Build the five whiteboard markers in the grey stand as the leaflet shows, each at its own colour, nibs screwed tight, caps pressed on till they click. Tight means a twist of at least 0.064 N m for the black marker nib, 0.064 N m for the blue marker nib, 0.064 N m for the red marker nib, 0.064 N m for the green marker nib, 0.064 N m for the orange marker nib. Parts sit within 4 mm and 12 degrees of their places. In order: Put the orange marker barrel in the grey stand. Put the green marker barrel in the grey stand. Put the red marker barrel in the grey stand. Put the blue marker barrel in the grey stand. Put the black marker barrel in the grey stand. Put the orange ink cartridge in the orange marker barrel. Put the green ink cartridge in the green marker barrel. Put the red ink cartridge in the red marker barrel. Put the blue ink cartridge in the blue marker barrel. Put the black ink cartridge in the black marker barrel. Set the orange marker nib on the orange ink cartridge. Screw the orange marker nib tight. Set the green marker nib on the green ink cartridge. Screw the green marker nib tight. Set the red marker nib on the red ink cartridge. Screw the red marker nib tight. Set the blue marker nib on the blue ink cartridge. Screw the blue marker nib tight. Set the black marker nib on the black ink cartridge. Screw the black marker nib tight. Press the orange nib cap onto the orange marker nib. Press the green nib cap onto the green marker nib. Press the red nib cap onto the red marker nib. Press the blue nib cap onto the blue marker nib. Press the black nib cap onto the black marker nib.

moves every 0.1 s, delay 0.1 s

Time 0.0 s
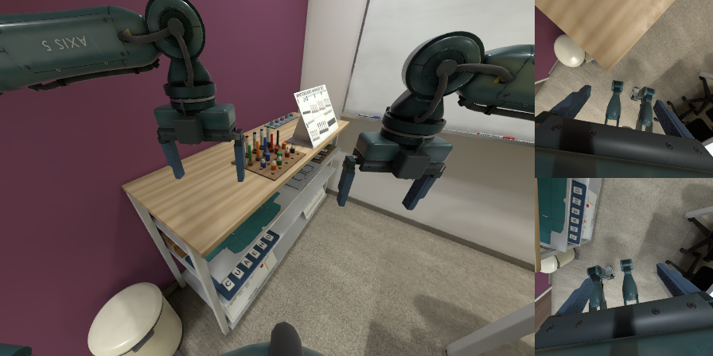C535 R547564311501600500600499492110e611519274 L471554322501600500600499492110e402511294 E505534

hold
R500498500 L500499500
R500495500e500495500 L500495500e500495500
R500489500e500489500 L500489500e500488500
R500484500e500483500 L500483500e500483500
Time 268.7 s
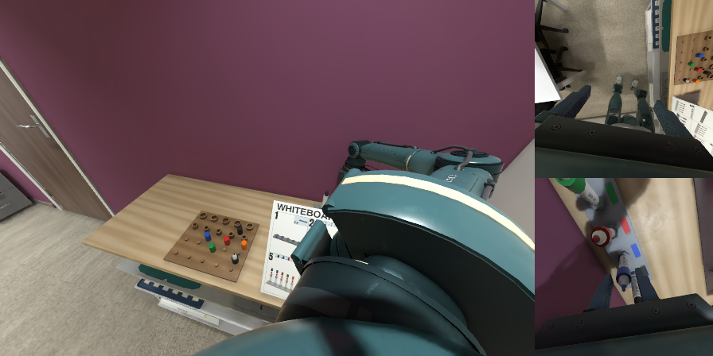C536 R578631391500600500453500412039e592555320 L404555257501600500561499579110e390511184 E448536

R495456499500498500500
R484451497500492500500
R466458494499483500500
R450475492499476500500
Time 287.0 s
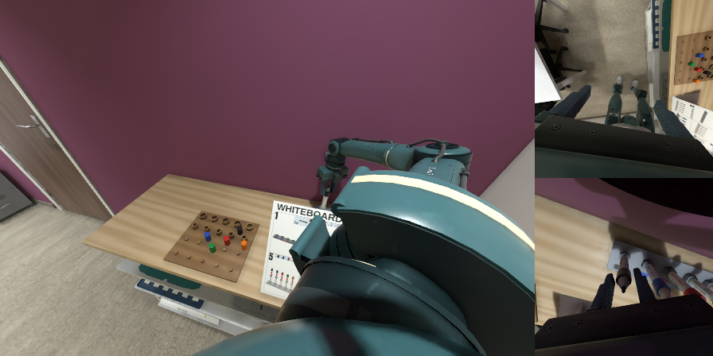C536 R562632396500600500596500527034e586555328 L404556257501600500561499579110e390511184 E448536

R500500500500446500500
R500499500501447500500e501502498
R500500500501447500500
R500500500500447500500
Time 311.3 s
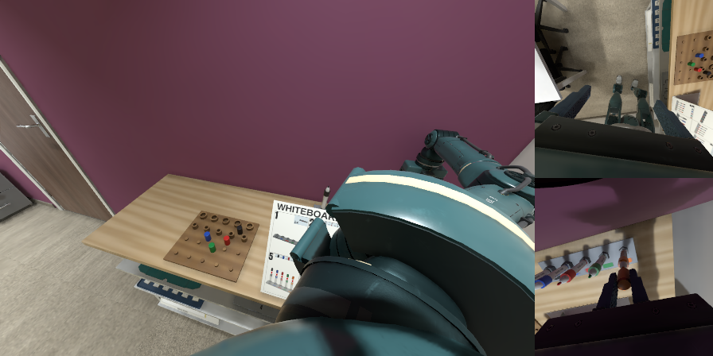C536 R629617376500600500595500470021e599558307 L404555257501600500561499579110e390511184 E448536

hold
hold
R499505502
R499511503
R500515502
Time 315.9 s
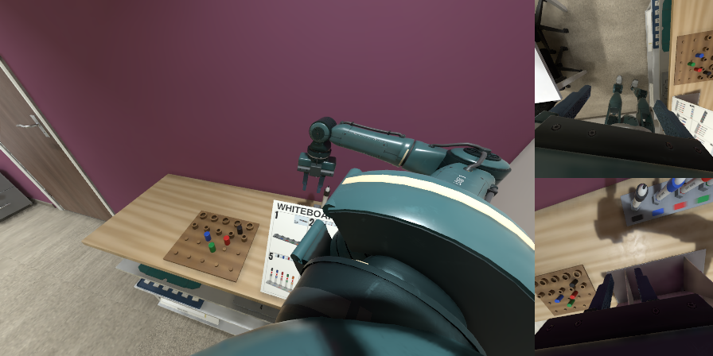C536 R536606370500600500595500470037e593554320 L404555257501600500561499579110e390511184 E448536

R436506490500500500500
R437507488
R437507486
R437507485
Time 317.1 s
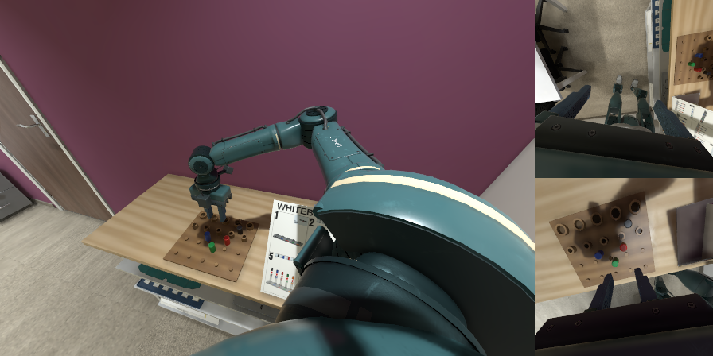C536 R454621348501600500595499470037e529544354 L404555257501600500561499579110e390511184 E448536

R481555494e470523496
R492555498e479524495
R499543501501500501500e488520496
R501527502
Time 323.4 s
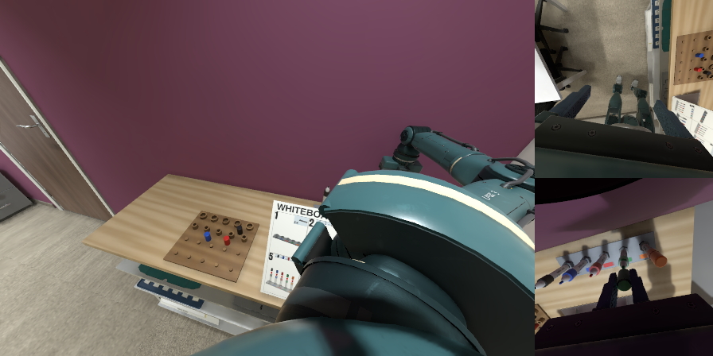C536 R613616381500600500595500470021e600555307 L404555257501600500561499579110e389511184 E448536

hold
hold
hold
R499506501
R499512502
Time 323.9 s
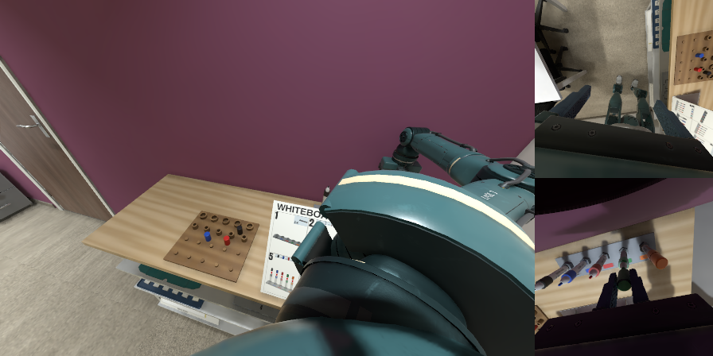C536 R612616381500600500595500470021e600555308 L404555257501600500561499579110e390511184 E448536

R499516502
R500518501
R500516500
R500513500
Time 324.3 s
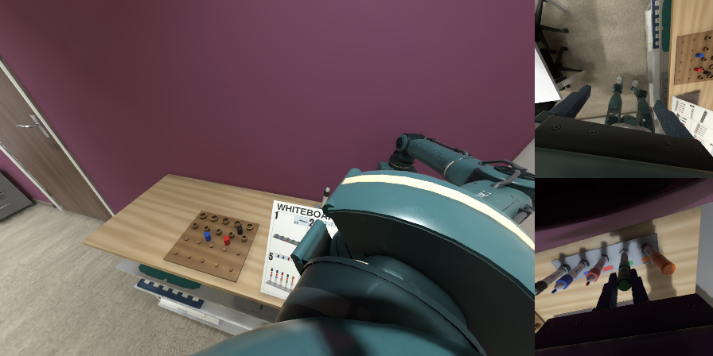C536 R612623382500600500595500470021e599557309 L404555257501600500561499579110e390511184 E448536

R500511500
R500509500
R500509500
hold
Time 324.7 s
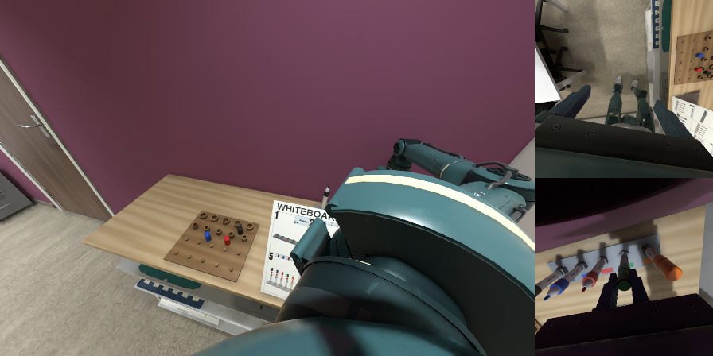C536 R612626383501600500595499470021e599558310 L405555257501600501561499579110e390511184 E448536

R501507500500500501500
R501505500
R500502500
R500500500
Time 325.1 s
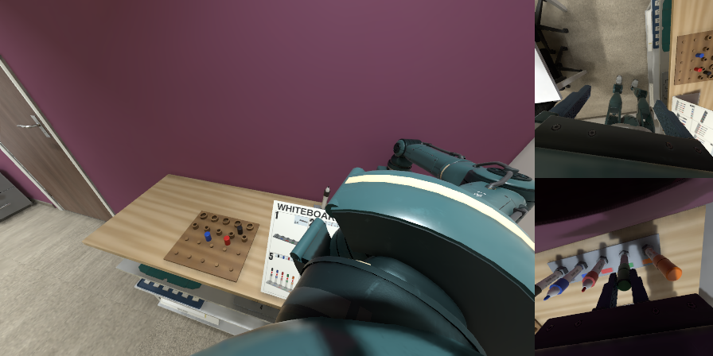C536 R612626382500600500595500470021e599558310 L405556257501600500561499579110e390511184 E448536

hold
hold
hold
R500500500500500500515
hold
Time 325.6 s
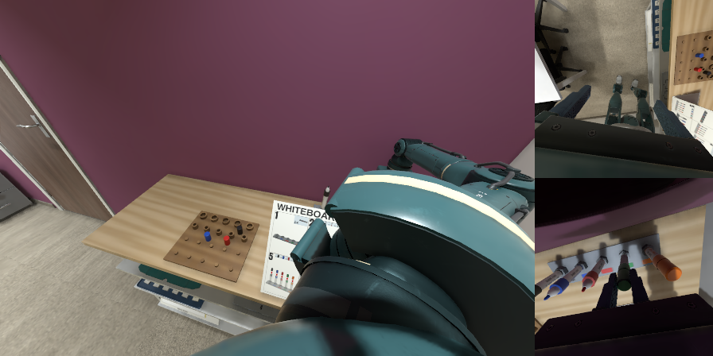C536 R612626382500600500595500470021e599558309 L404555257501600500561499579110e390511184 E448536

hold
hold
hold
hold
R500495500
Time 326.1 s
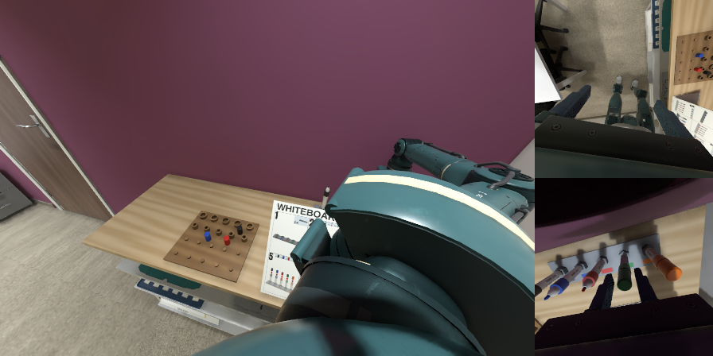C536 R612626382500600500595500470036e598558309 L404555257501600500561499579110e390511184 E448536

R500487500
R498472500
R495456500e503491495
R483451501e503489495
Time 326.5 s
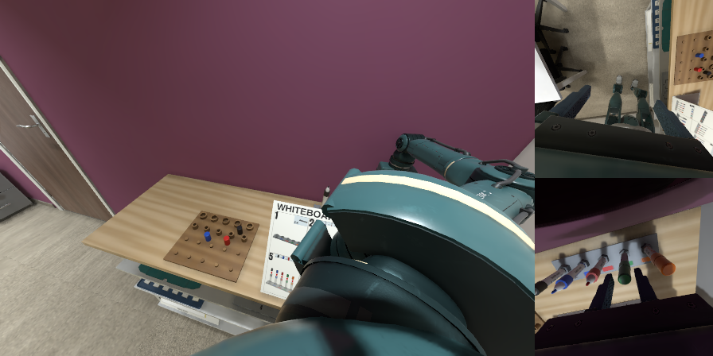C536 R612620382500600500595500470036e599556308 L404555257501600500561499579110e389511184 E448536

R464458502e502489497
R448475502e500494501
R440495503e497500507
R437511504e495503510
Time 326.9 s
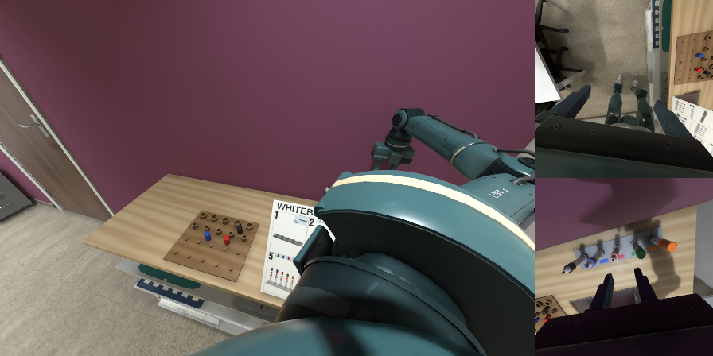C536 R598602383501600500595499470036e600552307 L404555257501600500561499579110e390511184 E448536

R436517504e493502514
R436518503e490503519
R437517503
R437517503
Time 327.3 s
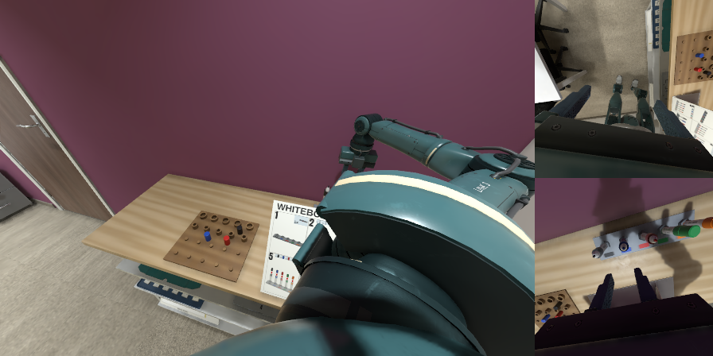C536 R571608384501600500595499470036e597553313 L404555257501600500561499579110e390511184 E448536

R437518503
R437518502
R437517502
R438517501
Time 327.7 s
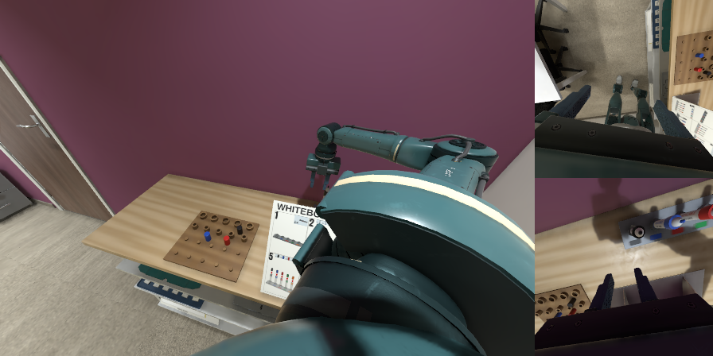C536 R544616385501600500595499470036e589551326 L404555257501600500561499579110e390511184 E448536

R438517499
R438517496
R439518492
R439518487
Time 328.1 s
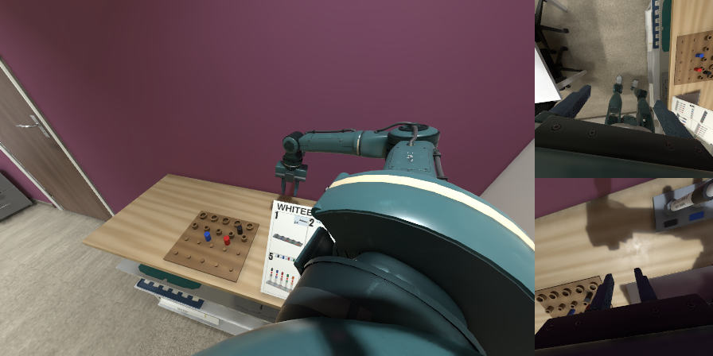C536 R516624384501600500595499470036e573549340 L404555257501600500561499579110e390511184 E448536

R440518482e457498522
R443518477e456499519
R445517472e456500515
R448518467
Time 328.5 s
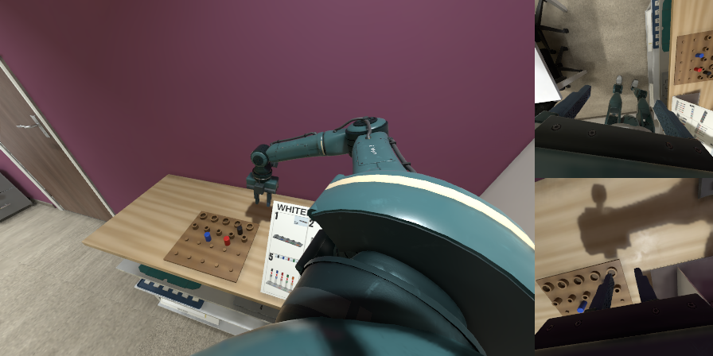C536 R490633376501600500595500470036e554548349 L404555257501600500561499579110e390511184 E448536

R450518463
R453519462
R456521464
R465522473e462510500
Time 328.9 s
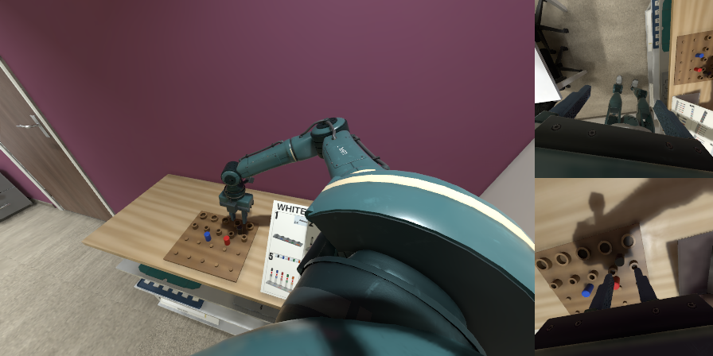C536 R471639363500600500595500470036e535551353 L404555257501600500561499579110e390511184 E448536

R481520485
R493514495
R499507499
hold
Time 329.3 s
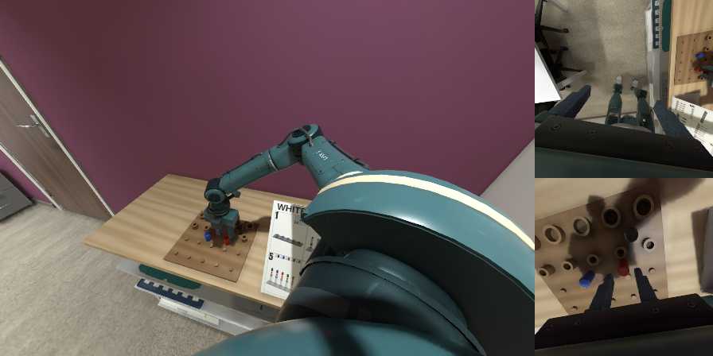C536 R459649353500600500595500470036e524555353 L405555257501600500561499579110e390511184 E448536

R500500500
hold
hold
R501505500
R501510500
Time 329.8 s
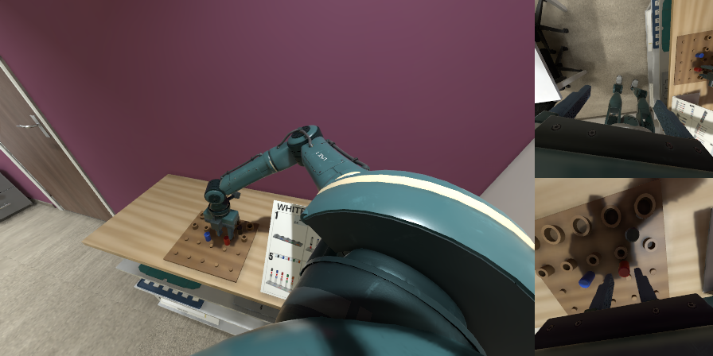C536 R459649353500600500595500470036e524555353 L404555257501600500561499579110e390511184 E448536

R500516500
R500519501
R500517500
R500512500
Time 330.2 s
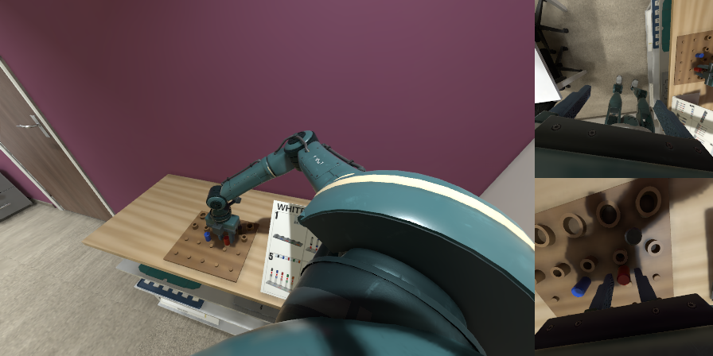C536 R459656353500600500595500470036e522559353 L404555257501600500561499579110e390511184 E448536

R500506500
hold
hold
R500500500500500500479
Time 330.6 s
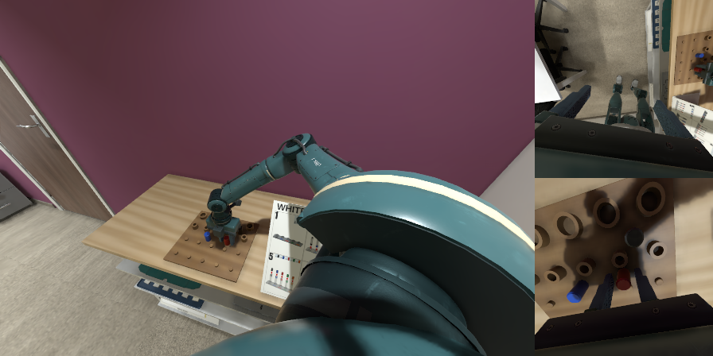C536 R459659353500600500595500470036e521560352 L404555257501600500561499579110e390511184 E448536

hold
hold
hold
hold
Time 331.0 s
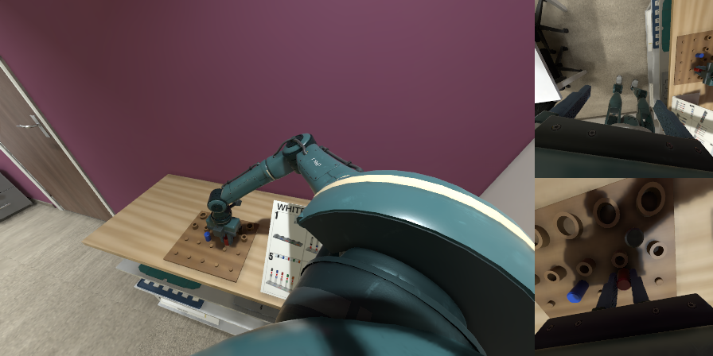C536 R459659353500600500595500470021e521560352 L404555257501600500561499579110e390511184 E448536

R500500500500500500493
R500500500500500500504
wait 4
R500491500500500500490
R500480500
R500463500e510478504
R502449500
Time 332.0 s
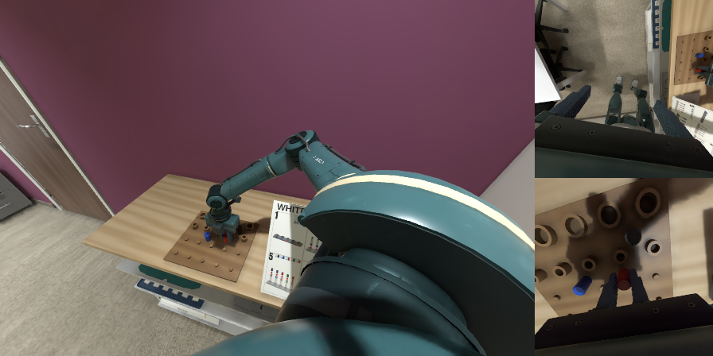C536 R459655353500600500596500470021e522559353 L404555257501600500561499579110e390511184 E448536

R507441503
R515441507
R529450514
R542462521e548487494
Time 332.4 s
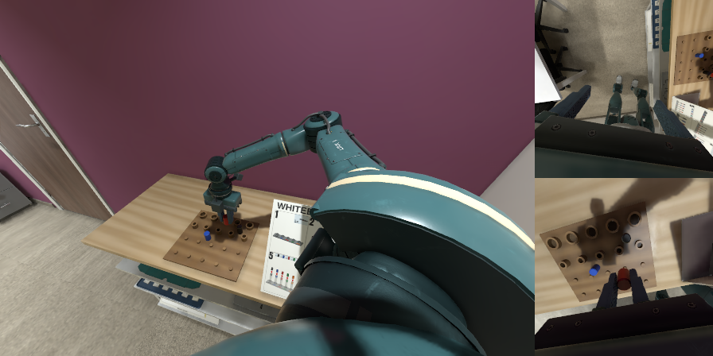C536 R464627356499600501595501470021e532547354 L404554257501600500561499579110e390511184 E448536

R552477525e552494490
R557488526e551501486
R560494524
R561495521
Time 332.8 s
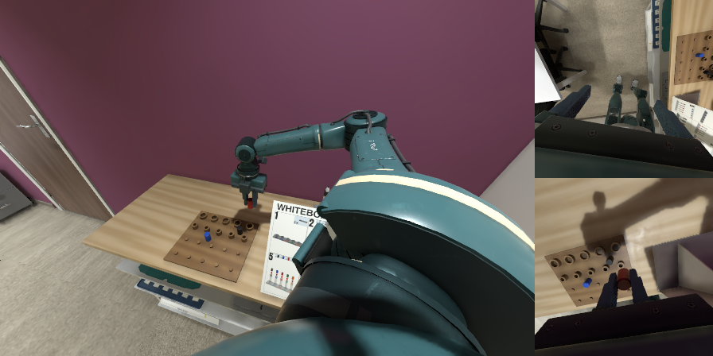C536 R486619366500600500595501470021e554545349 L405555257501600500561499579110e389511184 E448536

R562496518
R562496516
R563496514
R563496512e536510468
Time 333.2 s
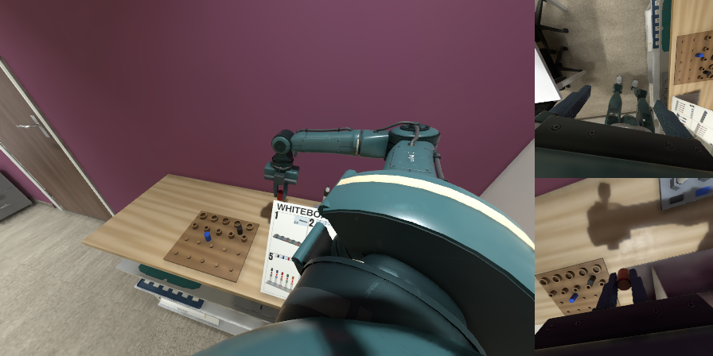C536 R513617374500600500596500470021e575549338 L404555257501600500561499579110e390511184 E448536

R564496510e532512467
R563496509e527512468
R564496509
R564496509
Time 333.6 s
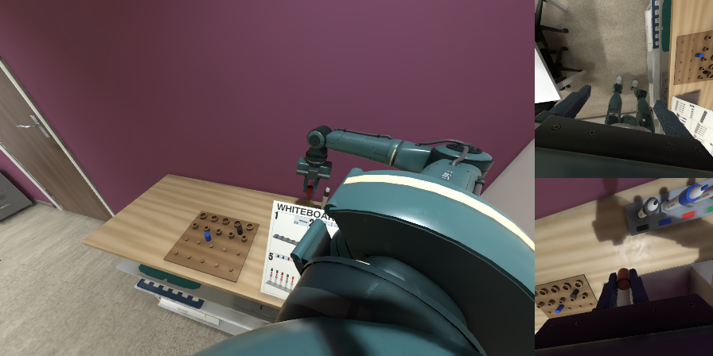C536 R541615378500600500595500470021e590554324 L404555257501600500561499579110e389511184 E448536

R564496508
R563496508500500500500
R563496509e508504485
R563497509
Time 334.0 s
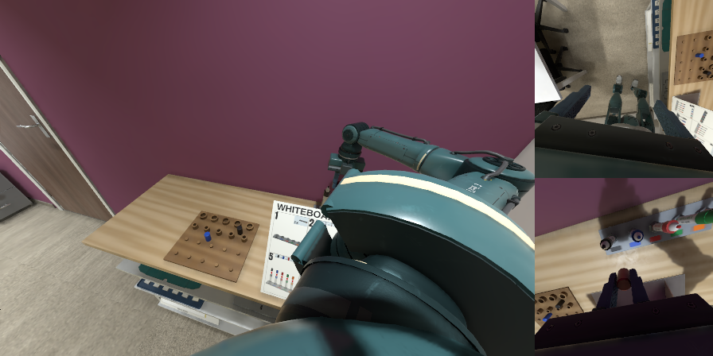C536 R569613382499600500595501470021e597555313 L404555257501600500561499579110e390511184 E448536

R561500508
R555504507
R536509505
R517513504
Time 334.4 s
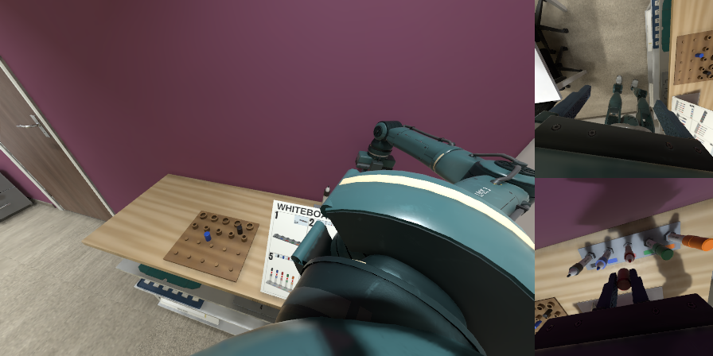C536 R593613385499600499595501470021e598555310 L404555257501600500561499579110e390511184 E448536

R505510502
hold
hold
hold
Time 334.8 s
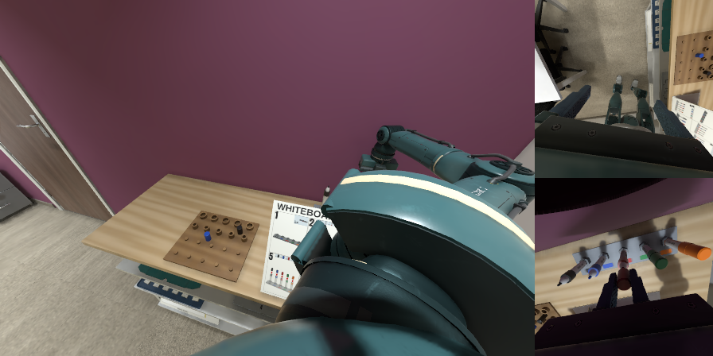C536 R596617386500600500595500470021e598556311 L404555257501600500561499579110e390511184 E448536

hold
R499506501
R498512501
R498515501
R499516500
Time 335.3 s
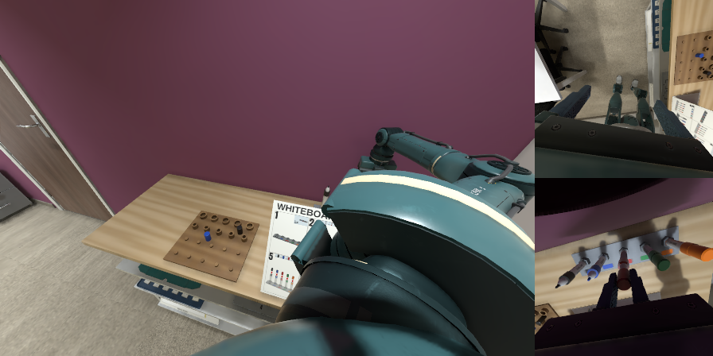C536 R596619386500600500595500470021e598556312 L404555257501600500561499579110e390511184 E448536

R500515500
R500512500
R500510501
R500509500e499505500
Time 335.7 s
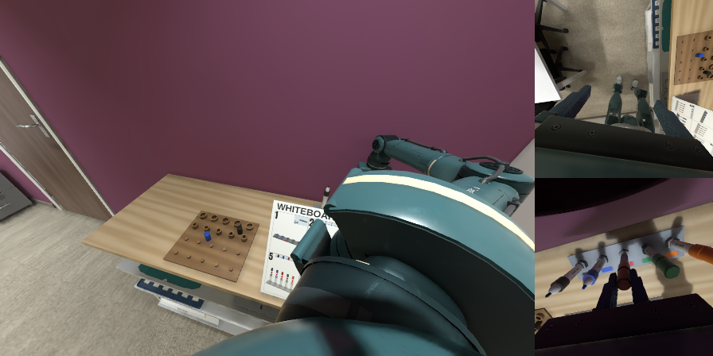C536 R595625386500600500595500470021e597557312 L404555257501600500561499579110e390511184 E448536

R500508500e499506499
hold
R501506500
R501504500
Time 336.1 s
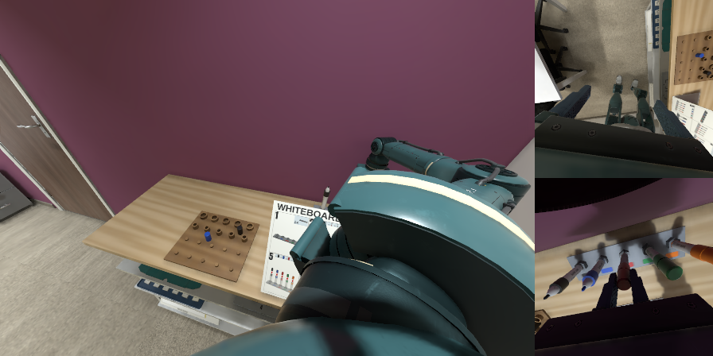C536 R595626387500600500595500470021e597559313 L405556257501600501561499579110e390511184 E448536

R501501500
R501499499
hold
R499499500
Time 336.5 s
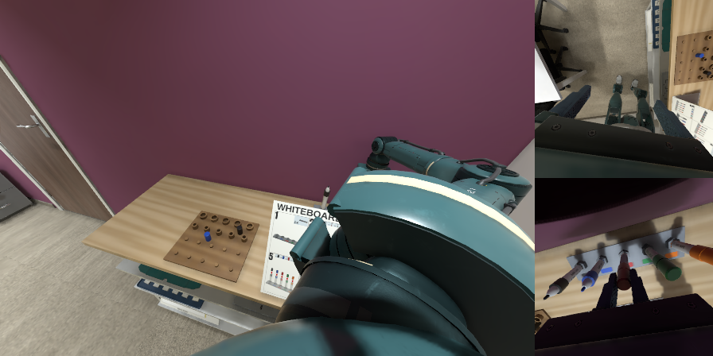C536 R595626386500600500595500470021e597558312 L404555257501600500561499579110e389511184 E448536

hold
hold
R500500500500500500516
hold
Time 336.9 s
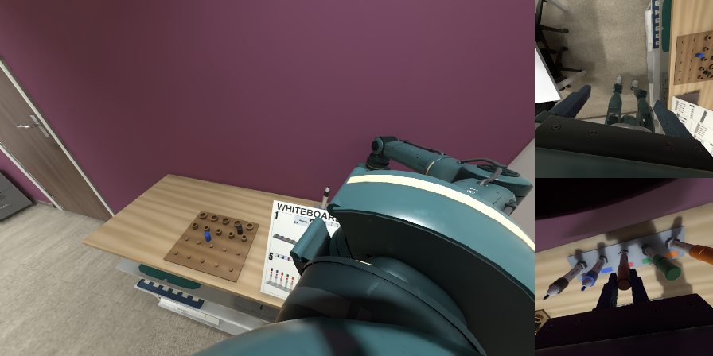C536 R595626386500600500595500470021e597558312 L404555257501600500561499579110e390511184 E448536

hold
hold
R500498500
R500491500
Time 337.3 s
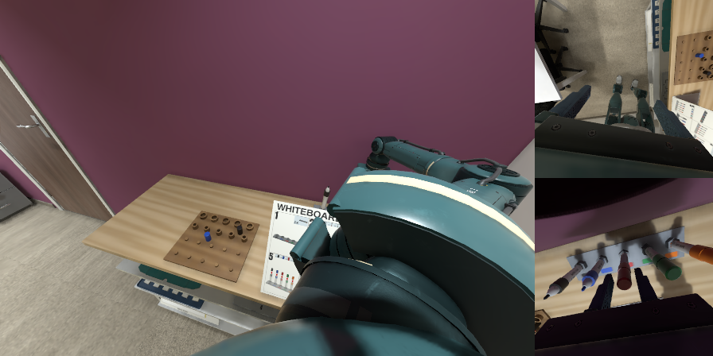C536 R595626386500600500595500470037e597558312 L404555257501600500561499579110e390511184 E448536

R499481500
R497464500
R491451500
R474453501
